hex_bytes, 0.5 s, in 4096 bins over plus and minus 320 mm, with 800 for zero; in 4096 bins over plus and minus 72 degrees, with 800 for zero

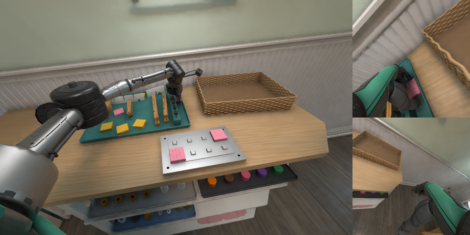R 469 96 106, 0 100 0, 38 0 92, 96, tips 15 -12 123, 21 106 124, 4 106 125, -13 107 122, -28 104 102. L -18 369 618, -1 100 2, 15 2 -99, 37, tips 15 -11 124, 15 -82 126, 6 -44 74, -10 -41 66, -22 -39 60. Base. Head 23 29. Camera 389, -5 63 78, 100 7 0

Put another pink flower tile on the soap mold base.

800800800800800800000800800800800800800800800800800800800800800800800800800800800800DAF8037A77F780385F7F78008017F98008007F38058007F3800800800800800
